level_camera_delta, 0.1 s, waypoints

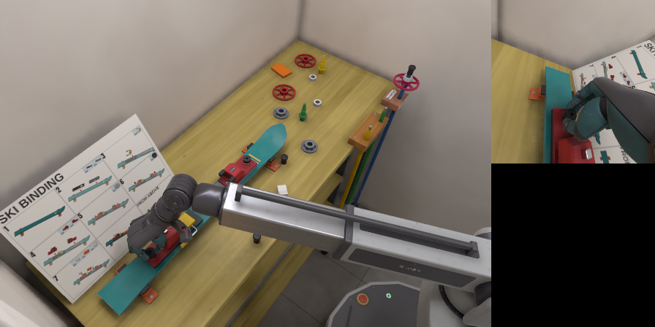R -245 937 439, 0 100 0, -94 0 -34, 16, tips 15 30 122, 23 61 122, 6 62 123, -8 28 65, -17 31 56. Base. Camera 1019, 0 79 61, 100 0 0

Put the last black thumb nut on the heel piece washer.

R500502500500568500485t501511497i500497499m499491496r500500499l500500501 B500501500
